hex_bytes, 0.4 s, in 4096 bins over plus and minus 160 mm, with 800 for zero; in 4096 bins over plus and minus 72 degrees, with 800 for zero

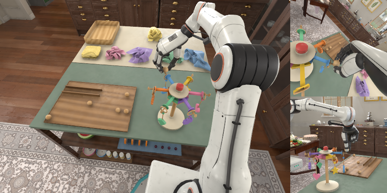R 112 515 598, -2 100 0, -98 -2 -17, 19, tips 22 47 176, 33 90 178, 9 85 177, -15 61 79, -32 60 72. Base. Camera 1587, 0 79 61, 100 0 0

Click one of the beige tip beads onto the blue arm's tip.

800800800800800800DE07DF70984E8228CF84180082280E800800800800800800800800800
